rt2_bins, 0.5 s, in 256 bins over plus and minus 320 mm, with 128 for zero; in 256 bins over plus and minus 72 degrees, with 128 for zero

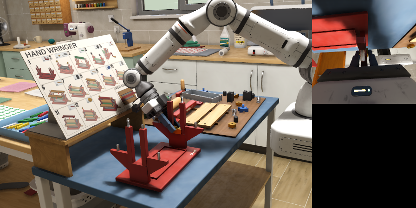R 457 329 88, -67 -6 -74, 8 -100 0, 25. Base. Camera -148 1259 528, 56 -77 -30, -82 -57 -6

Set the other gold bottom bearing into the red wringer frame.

0 132 128 135 128 128 128 175 128 128 128
